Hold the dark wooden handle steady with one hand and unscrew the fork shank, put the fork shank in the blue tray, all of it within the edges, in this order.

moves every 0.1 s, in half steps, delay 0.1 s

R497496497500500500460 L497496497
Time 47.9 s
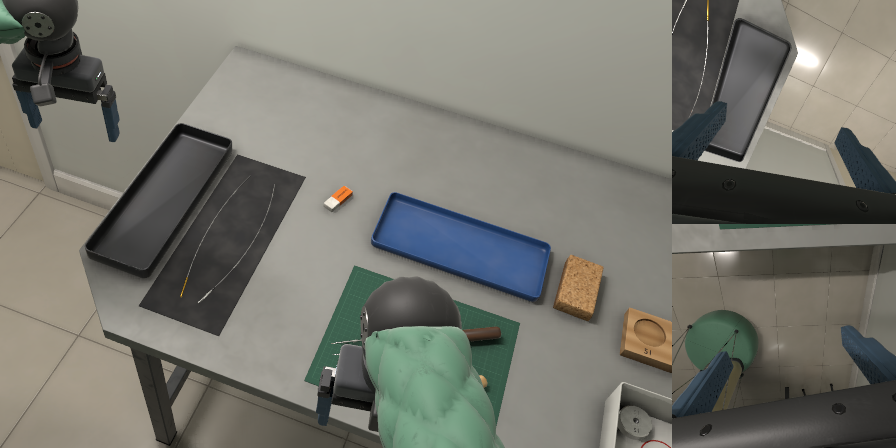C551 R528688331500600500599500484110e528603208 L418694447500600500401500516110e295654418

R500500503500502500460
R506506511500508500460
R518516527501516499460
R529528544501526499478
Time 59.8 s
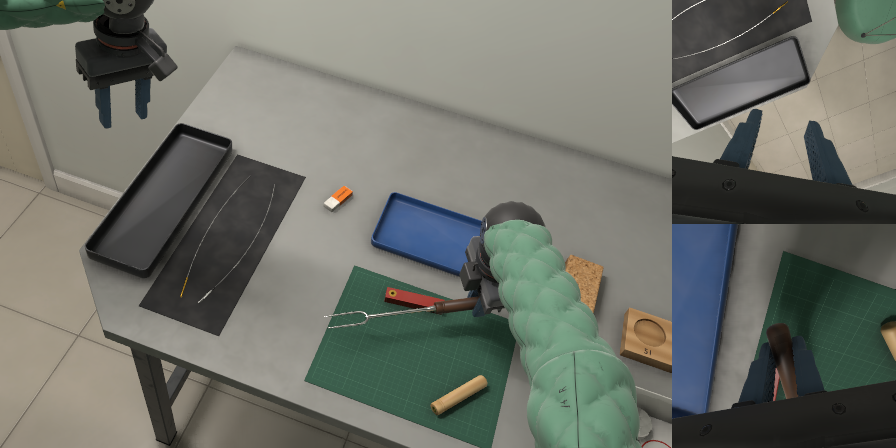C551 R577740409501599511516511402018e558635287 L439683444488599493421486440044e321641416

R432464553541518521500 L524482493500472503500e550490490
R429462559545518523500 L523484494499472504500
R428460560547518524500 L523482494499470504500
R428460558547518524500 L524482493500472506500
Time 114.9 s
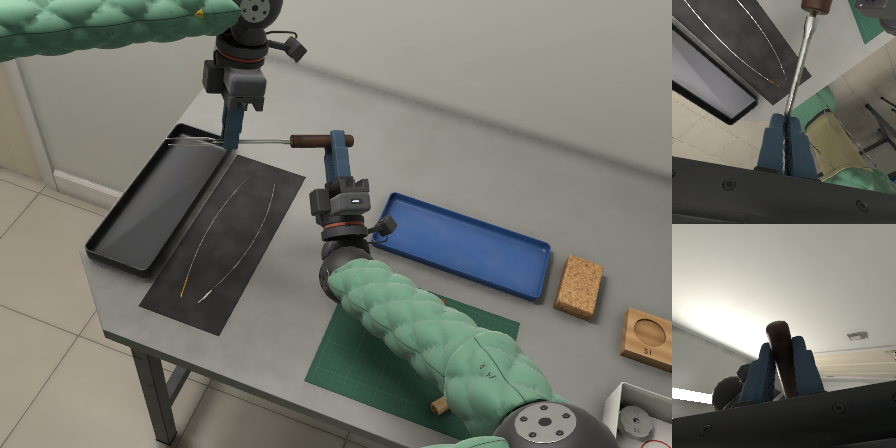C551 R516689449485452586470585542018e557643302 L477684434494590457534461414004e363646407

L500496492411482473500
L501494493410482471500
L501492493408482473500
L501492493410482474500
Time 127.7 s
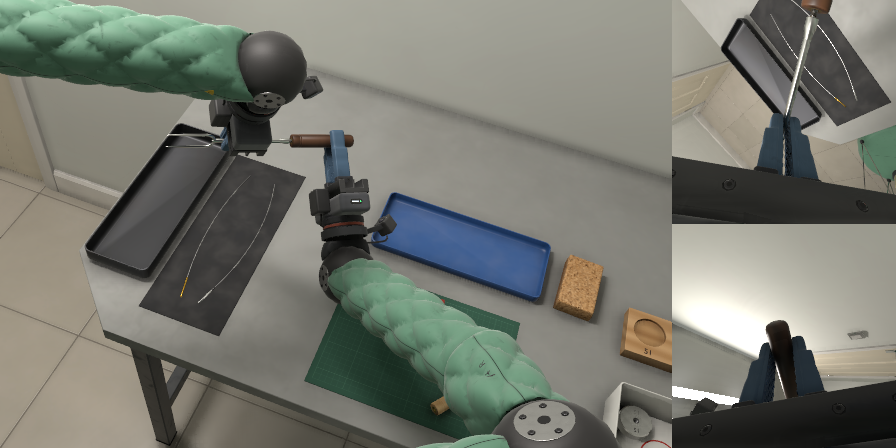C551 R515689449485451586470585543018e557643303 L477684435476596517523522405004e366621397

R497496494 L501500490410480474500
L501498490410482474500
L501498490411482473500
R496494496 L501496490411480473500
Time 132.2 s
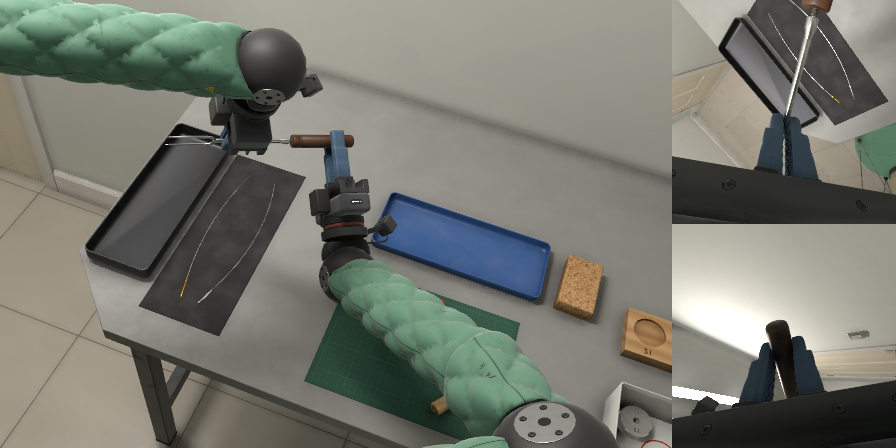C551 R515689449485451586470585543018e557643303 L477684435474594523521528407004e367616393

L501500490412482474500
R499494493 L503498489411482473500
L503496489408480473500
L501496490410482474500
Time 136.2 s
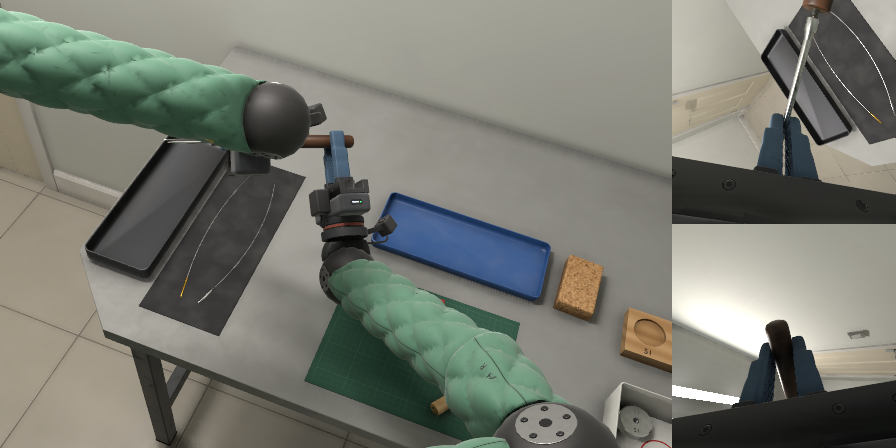C551 R515689449485451586470585543018e557643302 L477684436468579553511558420005e372608386

L497502494414482473500
R497496497 L499500493411480473500
L501498490408480473500
L503498489410482474500
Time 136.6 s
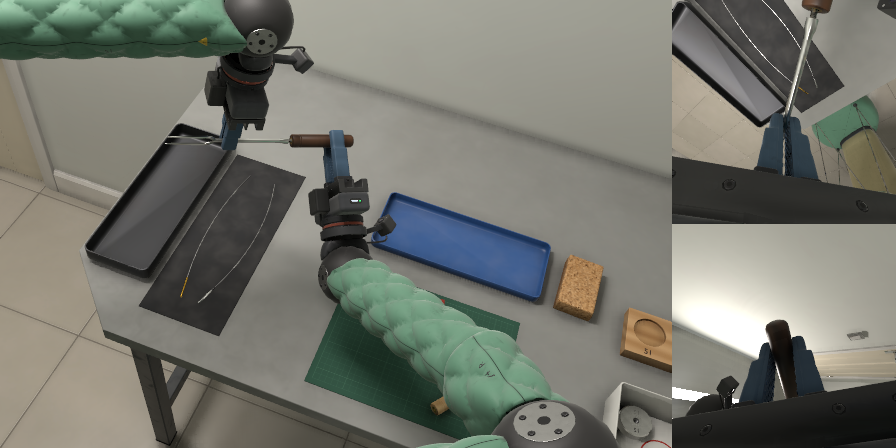C551 R515689449485452586470585543018e557643302 L477684435483598491529497404004e364626400

L501496490410482474500
L501496490411482473500
L500496492408482473500
L500494492408482473500
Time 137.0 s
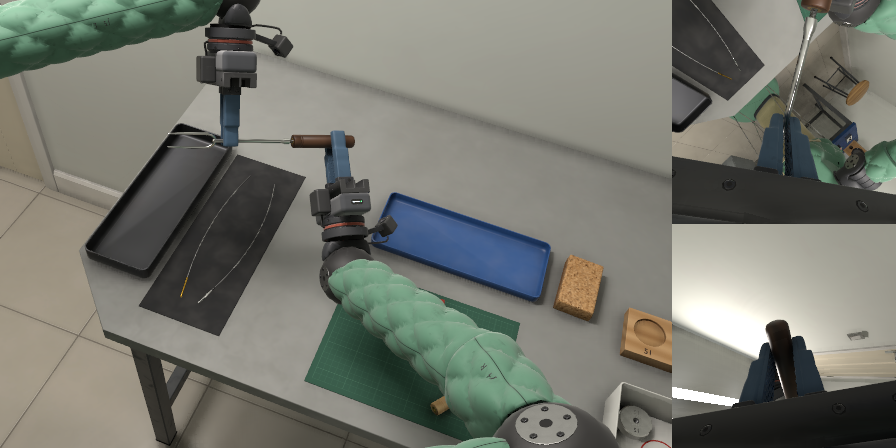C551 R516689449485452586470585543018e557643302 L478684434509566425532427439005e363659409

L500494492410482474500e521632502
L501492493410482474500
L500492494410482474500
R494496497 L501492496411482473500
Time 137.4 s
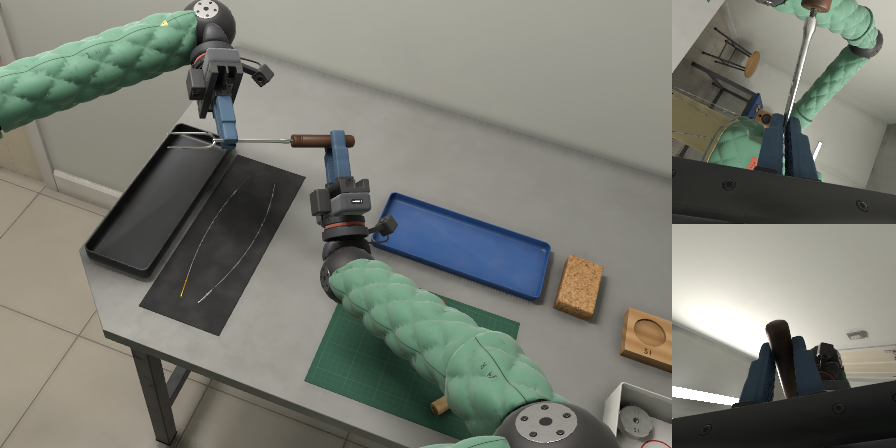C551 R516689449485452586470585543018e557643301 L478683433528504404519402501005e358687412

L499492499424486477500
L499494499442490484519
L500494497466494491500
L500496497487498496500
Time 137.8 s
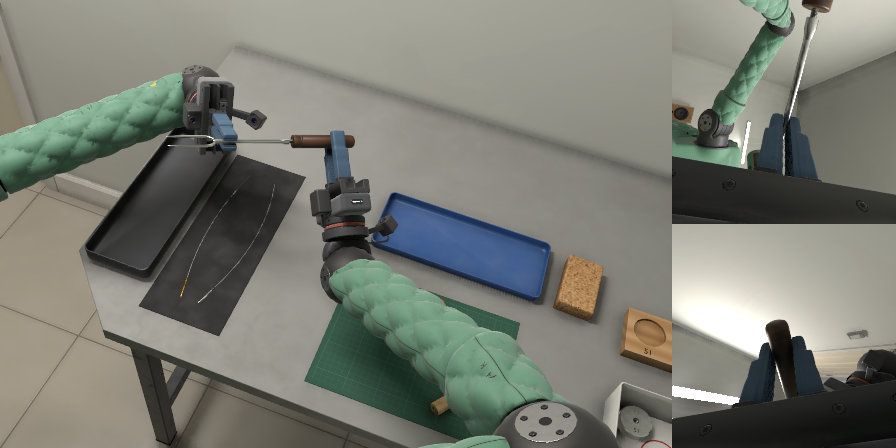C551 R516689449484451586470585543018e557643302 L478682433533462414506410542005e354708410

hold
hold
hold
L494496497520502506500
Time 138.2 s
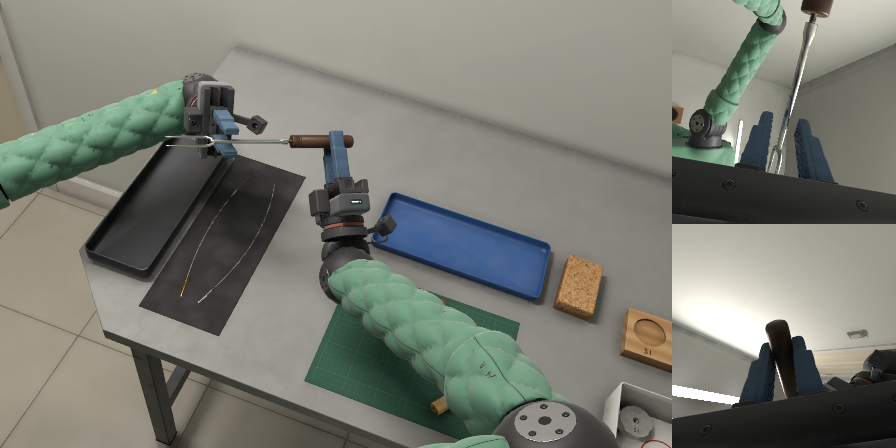C551 R515689449484451586470585543018e557643302 L478682433533459415505411545024e354710409

L493496493544508513500
L494496491572514522500
L496502493592518527500
Re494504520 L494498497603520530500e565326486
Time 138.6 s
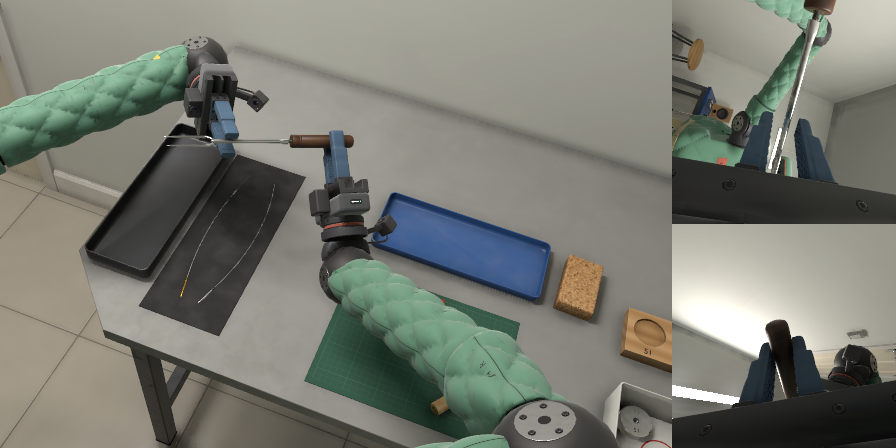C551 R515689449484451586470585543018e557643302 L478683433527508404520402498024e359687412

L493502499604520532500
L493502501603520530500
L493500504602522529500
L493500504603522530500
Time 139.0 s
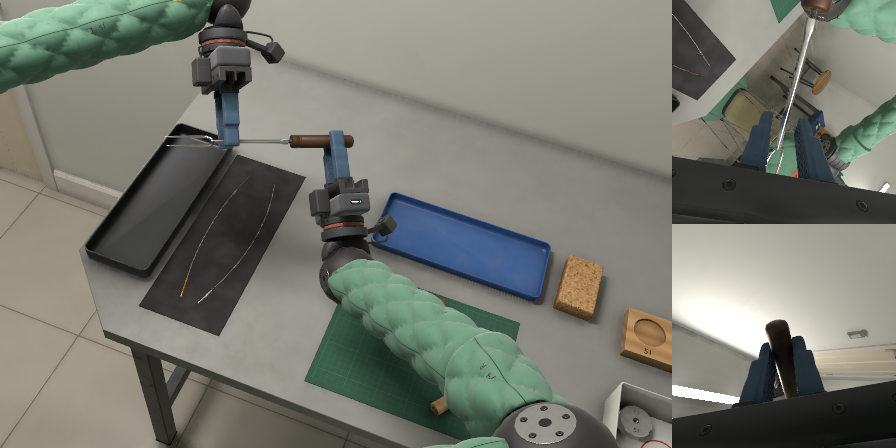C551 R515689449484451586470585543018e557643302 L477684433507570429533431435024e362660410

L494500506603520530500e533372454
L494498506600520530500
L496496504600520530500
L499496504602522529500
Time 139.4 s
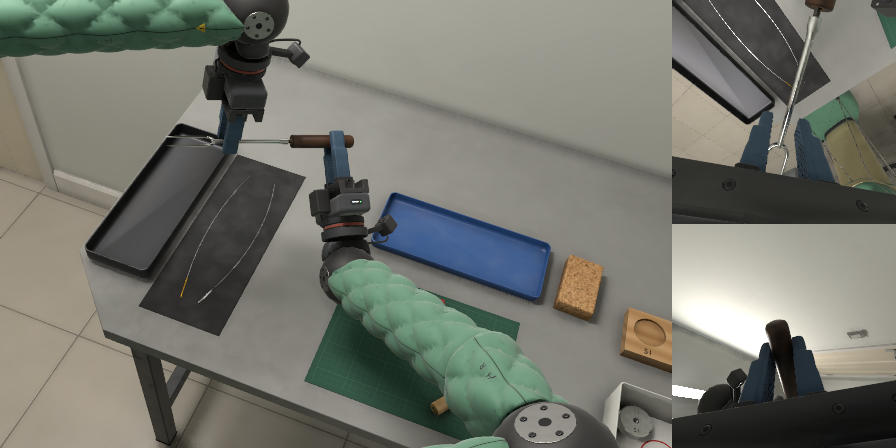C551 R515689449484451586470585543018e557643302 L476684435480598498528504404024e364630401

R499496499 L497494506597520527500
L496494501579516523500
L499496499558512516476
L499498499531508509500
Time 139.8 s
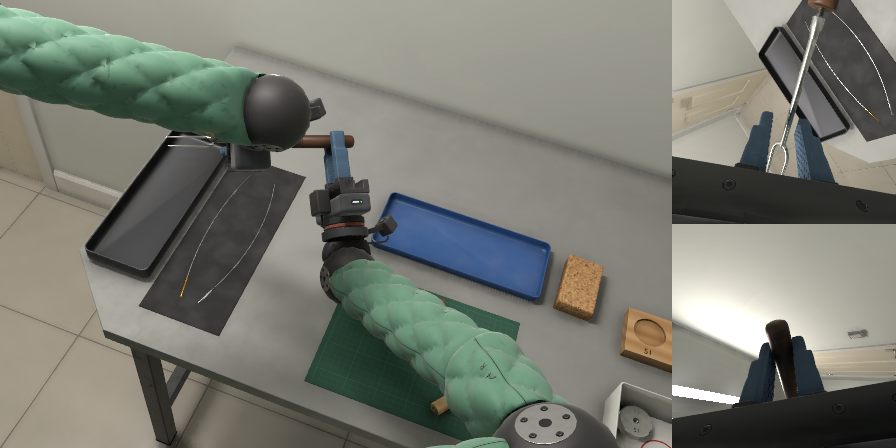C551 R515689449484451586470585543018e557643302 L476683436467570563508569428024e373606384

R496496499 L497500497510502501500
hold
hold
hold
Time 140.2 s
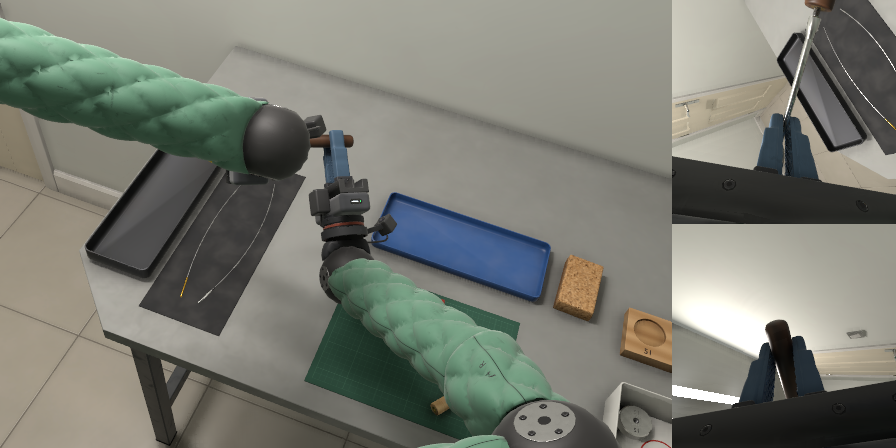C551 R515689449484451586470585543018e557643302 L476684436467567567506572431005e374605382

L500496497497498500500
L500498497483496494500
L497500497462492487500
L496502496438486480500
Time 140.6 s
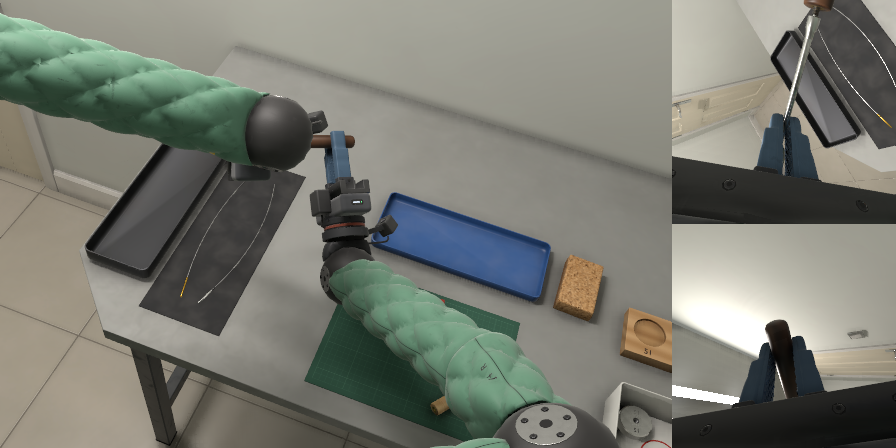C551 R516689449485451586470585543018e557643302 L477684436467573560508565425005e373607384

L497502494421482474500
R497496497 L500502494414480473500
L501500493410480471500
L503500489411480473500
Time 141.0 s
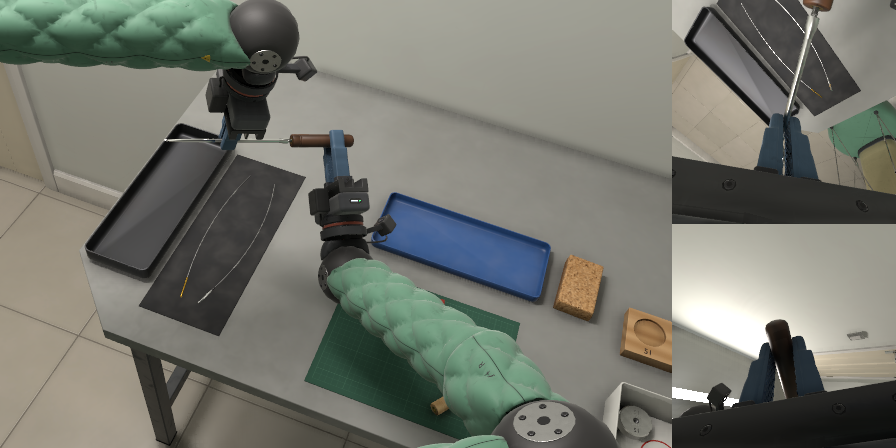C551 R515689449485452586470585543018e557643302 L477684435479598504526510404004e365622397

L501498490411480473500
L501496490411482473500
L500496492411482473500
L500496492408480473500
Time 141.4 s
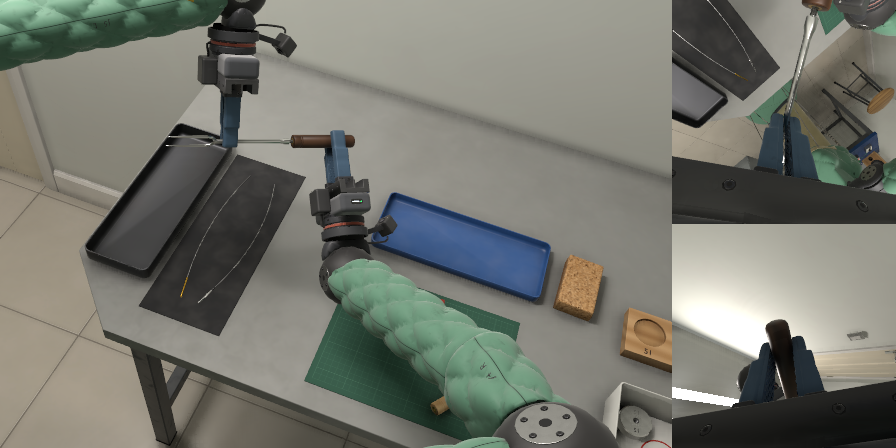C551 R516689449485452586470585543018e557643302 L477684434501581441534445424004e363646407

L501494493408482473500e527634502
L501494493408482473500
L501492493408482473500
L501492496408482473500
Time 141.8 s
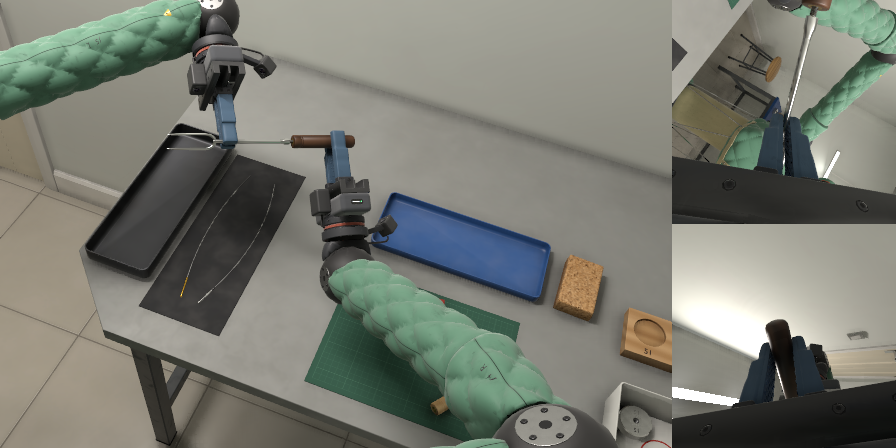C551 R516689449485452586470585543018e557644301 L478683433525518405523403488005e359681412

L501492499411482473500
L500492500425484478500
L500492500446488486519
L500494497472494491500
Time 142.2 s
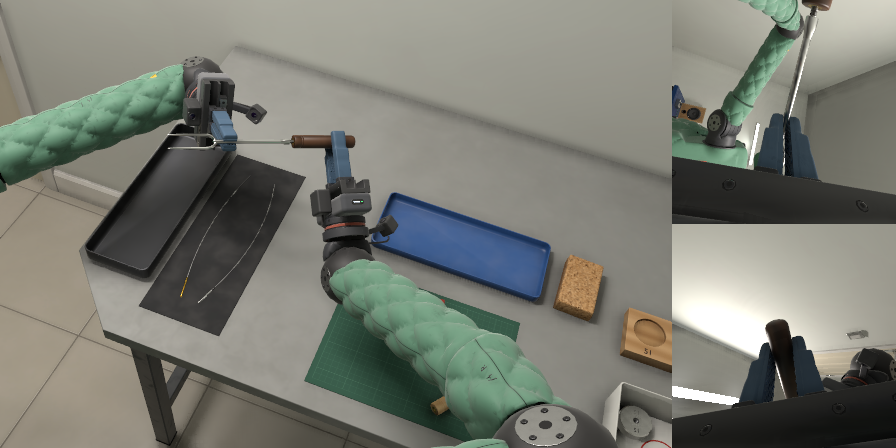C551 R516689449485451586470585543018e557644301 L478682433533467412508408538005e355704411

L500496497
hold
L496496499501500501500
L493498496520504506500
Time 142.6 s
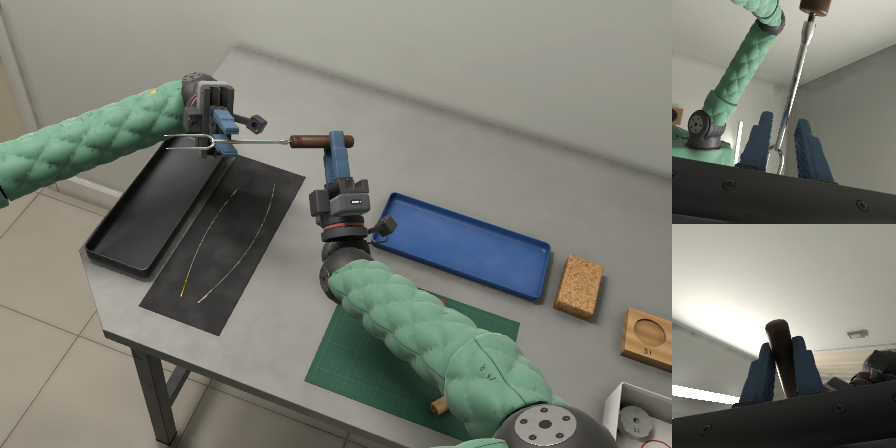C551 R515689449484451586470585543018e557644301 L478682433533459415505411545024e354711409

L492498494542508512500
L496498493569514519500
L496502493588518526500e568338498
L494500494600520530500e564328488
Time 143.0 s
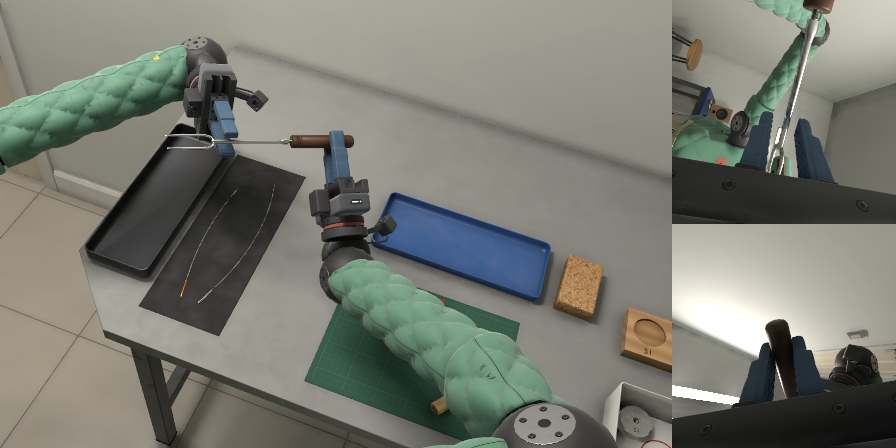C551 R515689449484451586470585543018e557644301 L478683433529497404517402508024e357696411

L492500500603520530500
L493502501600520530500
L494502503600520530500
L496502504603520530500
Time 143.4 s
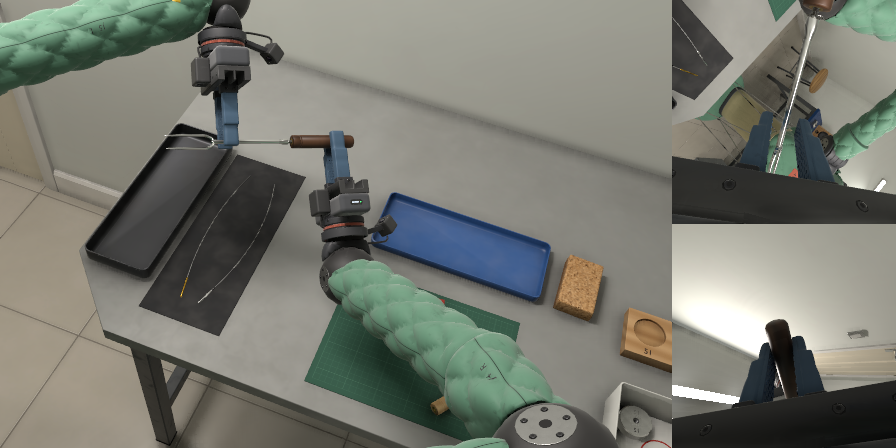C551 R515689449484451586470585543018e557643301 L477684433508568427533429437024e362661410

L494498506603520530500
L494498506603522530500e533378445
L494496506602522529500e539384437
L496494504603522530500
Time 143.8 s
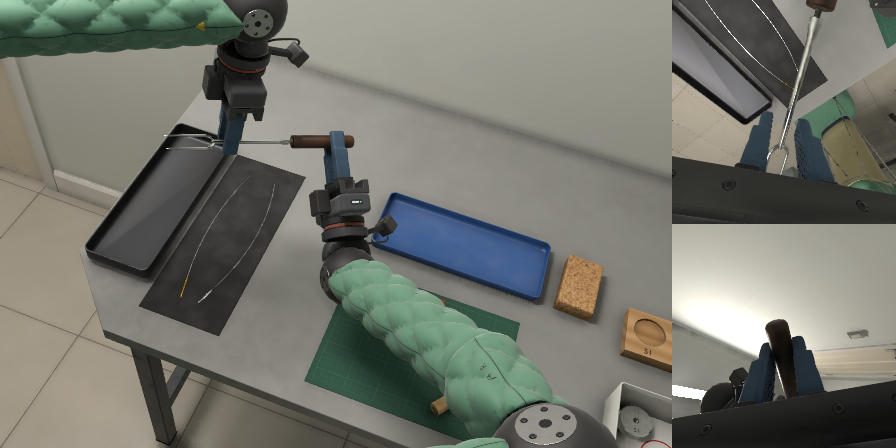C551 R515689449484451586470585543018e557644302 L476685435481598496528502404024e364631402

L497494503599520529500
L499494501582516523500
L499496501562512517476
L497498500534508509500
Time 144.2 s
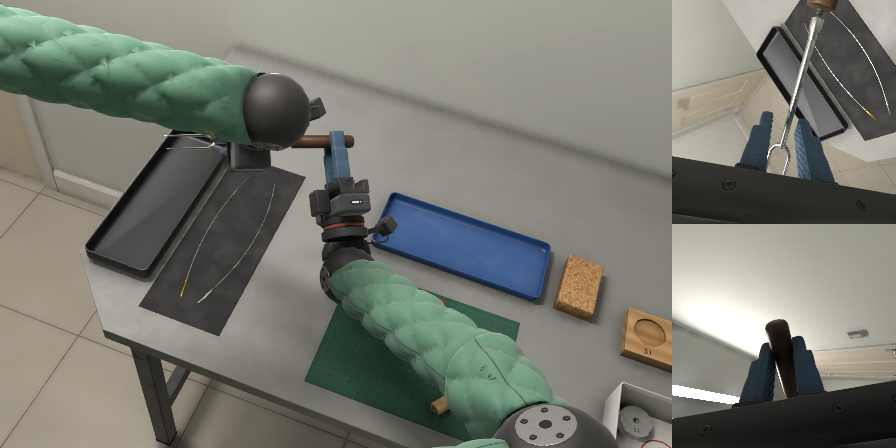C551 R515689449484451586470585543018e557644302 L476683436467574559510564424024e371608386

L497498497511504503500
R496496499
L497498497499498499500
L499498496483496494500
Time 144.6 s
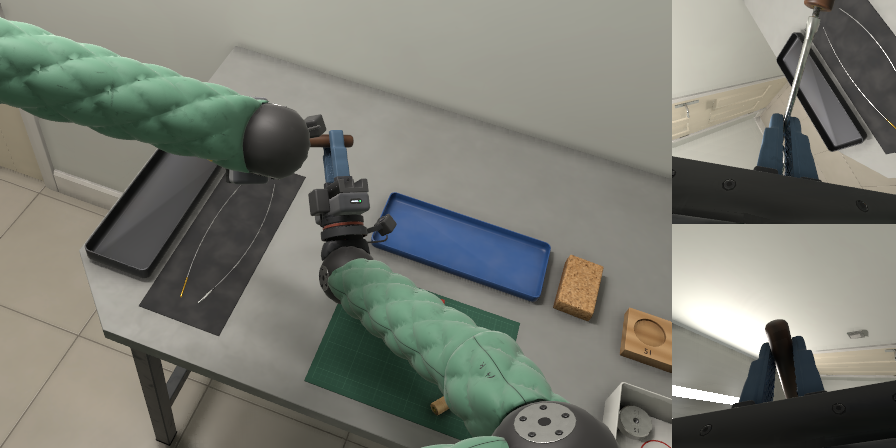C551 R515689449484451586470585543018e557643302 L476684436467567566506572430005e374605382

L500498494463492488500
L499500496442486481500
L497502494422482476500
R496496499 L497502494412482471500
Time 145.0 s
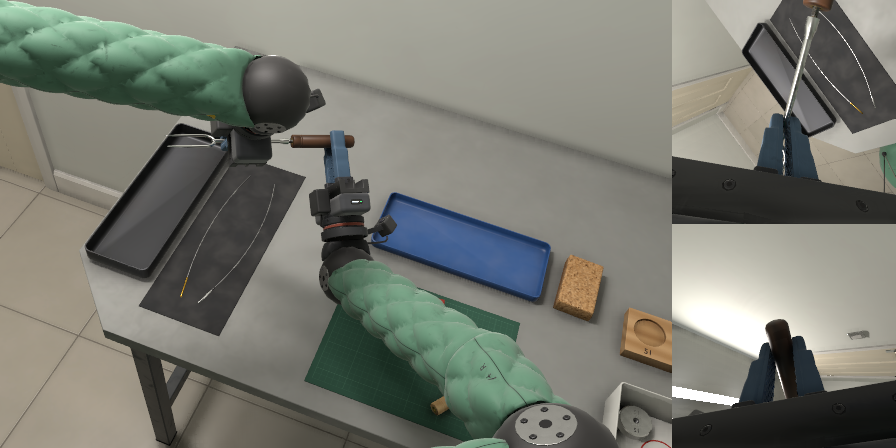C551 R515689449485452586470585543018e557643302 L476684435472591531519537409004e367616393

L499502493411480473500
L501500490412480474500
L503498489411480473500
R499494493 L503496489411480473500
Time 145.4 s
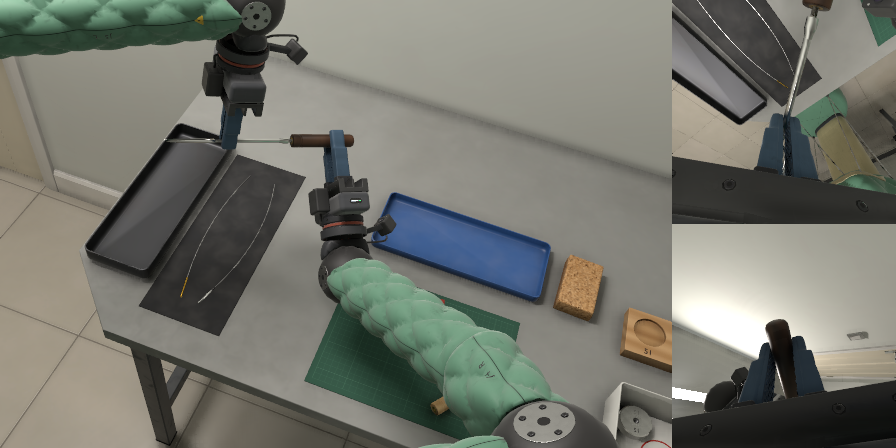C551 R515689449485452586470585543018e557643302 L477684434492593464533468411004e363639405

L501496490411482473500
R496496496 L500496492411482473500
L500494494408482473500
L500492494408482473500e521636502
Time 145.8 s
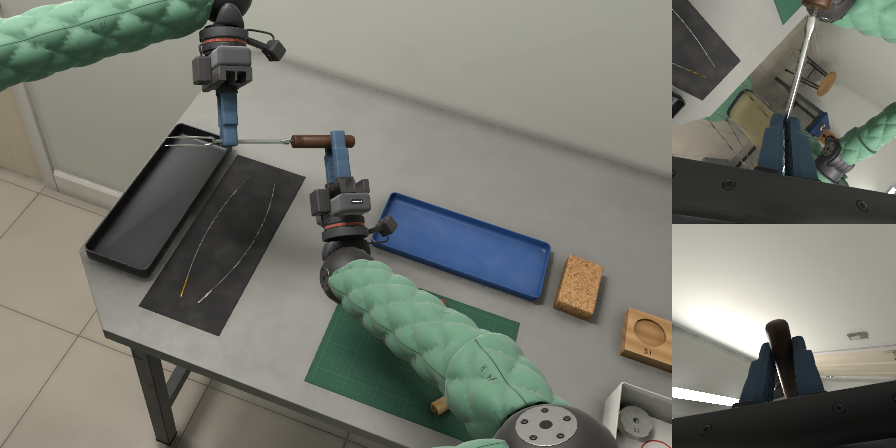C551 R516689449485452586470585543018e557644301 L477683433515552416531417454004e362666410

L501492493408482473500
R494494497 L500492494408482473500
L500492497408482473500
L500492500424484477500
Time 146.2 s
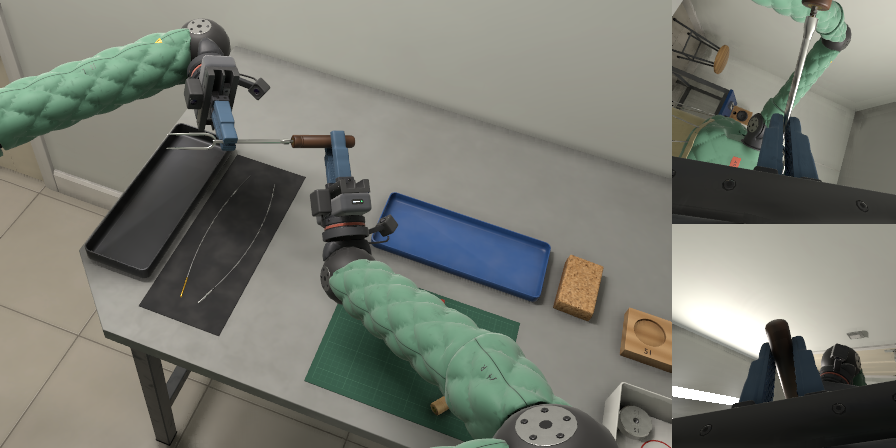C551 R516689449484452586470585543018e557644301 L478682433530494405516402512005e358688412

L501494499445490484519
L500494497469494491500
hold
hold
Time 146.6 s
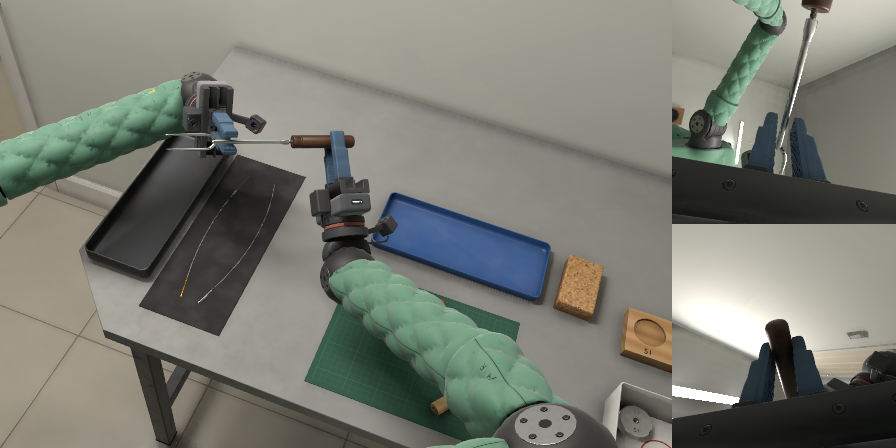C551 R515689449484451586470585543018e557644301 L478682433534459415505411545023e353710409

hold
hold
hold
R499496496 L494496494521504504500
L493496493545510512500
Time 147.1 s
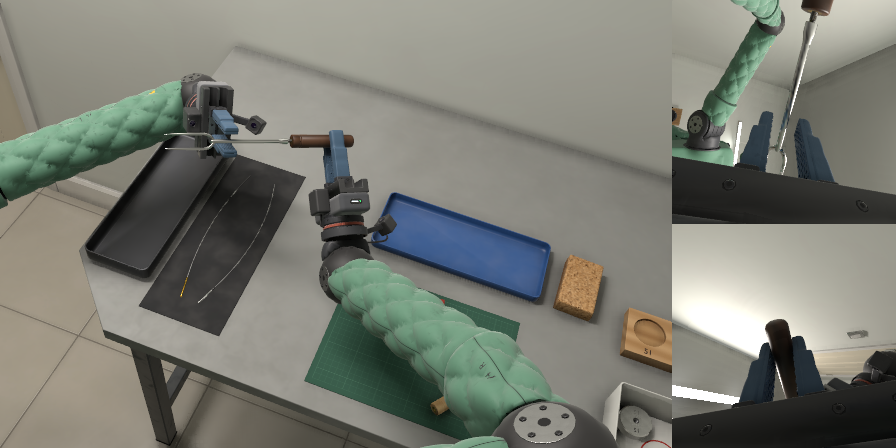C551 R515689449484451586470585543018e557644302 L478682433533464413506409540024e354708410

L493496493571514520500
L494502494589518527500
L494500497600520530500e564330485
L494502497600520530500
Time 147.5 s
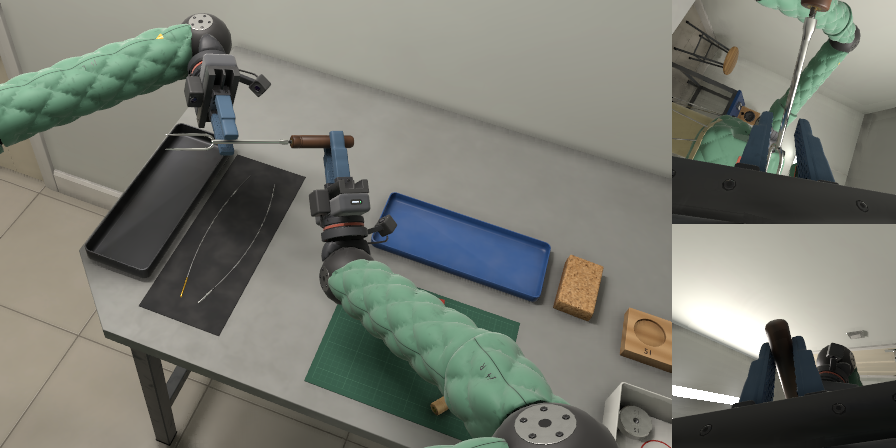C551 R515689449484451586470585543018e557644301 L478683433525517405523403489024e358687412

L493500501603520530500
L494502503603522530500
L493500504603522530500
L494500506603520530500e530372454
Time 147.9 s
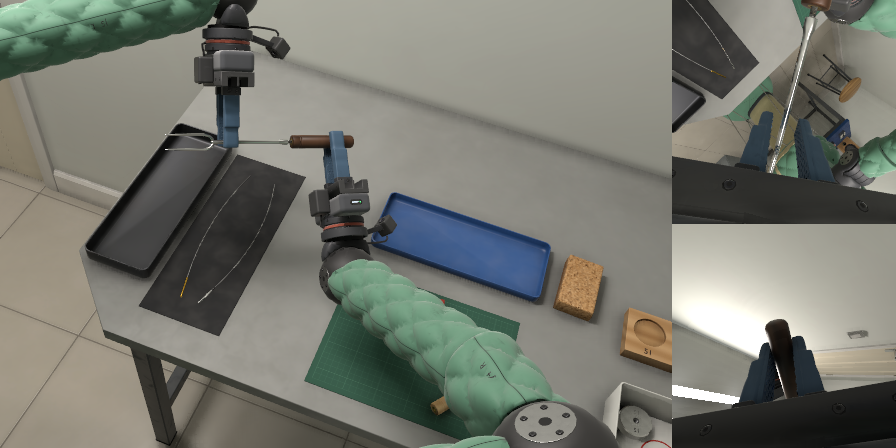C551 R515689449484451586470585543018e557643302 L477684433497586449534453418024e363646407

L494498506604520529500e533372445
L496496504604522529500
L496496504603522530500
L499494504599520529500
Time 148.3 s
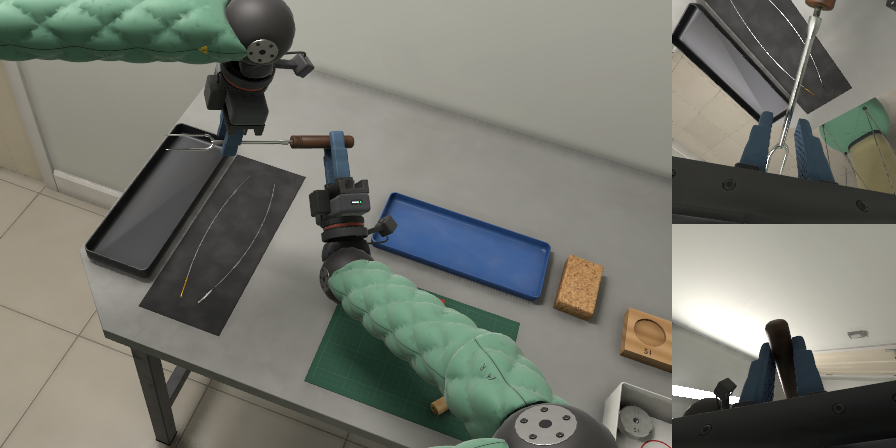C551 R515689449484451586470585543018e557644302 L476684435473593525521531407024e366617394

L497494503582516523500
L497494500561512516476
L497498500534506509500
hold
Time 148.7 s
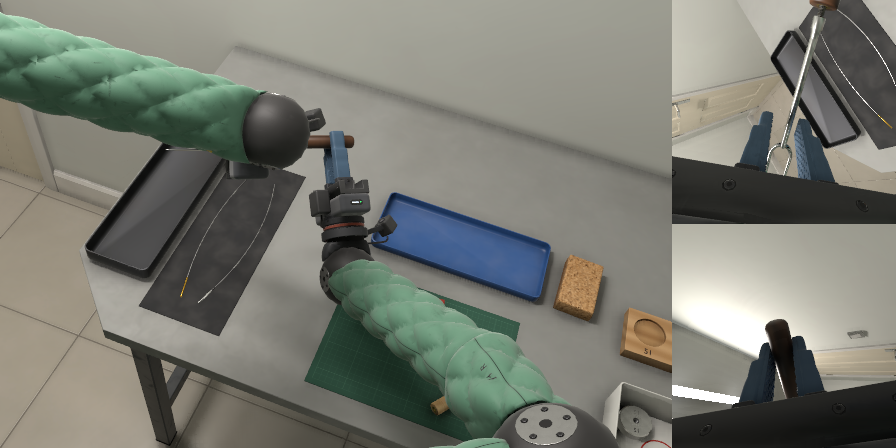C551 R515689449484451586470585543018e557643302 L476683436467568565507571430013e373606384

hold
R497496497 L497496497499500499500
L499498496483496494500
L499498496463492488500
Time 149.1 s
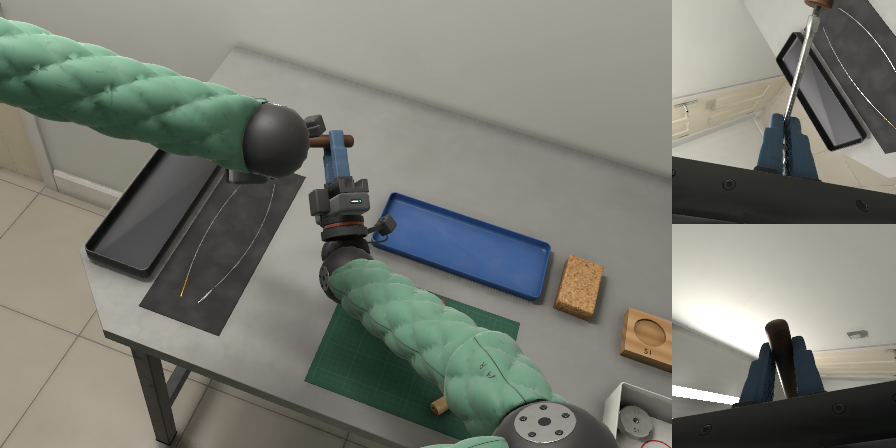C551 R515689449485451586470585543018e557643302 L476684436467570563507568427005e373606383

L499500496442488481500
L497502494422482476500
L499502493414480473500
L500500492410480471500
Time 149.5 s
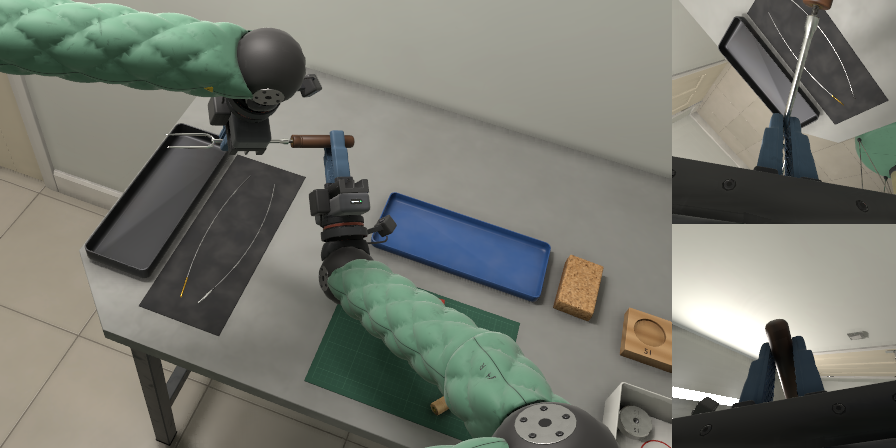C551 R515689449485452586470585543018e557643302 L476684435476596514524520405005e365621397

L501500490412482474500
R499494493501498499500 L501498490411482473500
L503496489408480473500
L501496490408480473500
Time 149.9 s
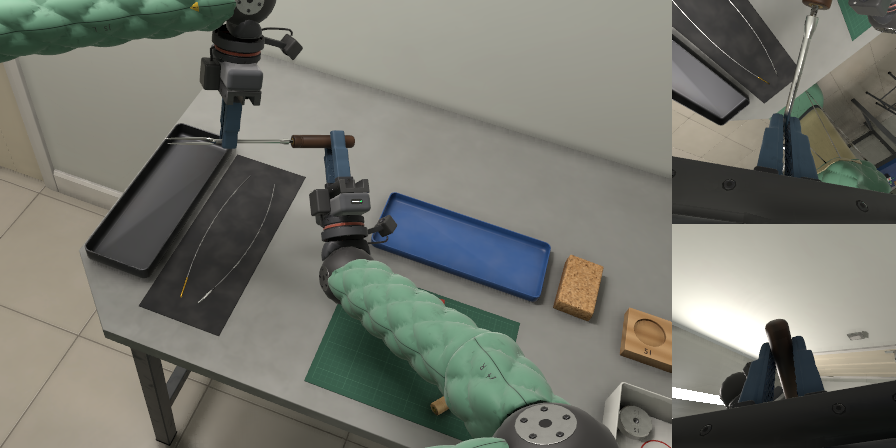C551 R516689449485452586470585543018e557644302 L477684434494590458533462414004e363639405

L500496492408482473500
L499494493408482473500
L501494493410482474500e520636500
L501492493408482473500
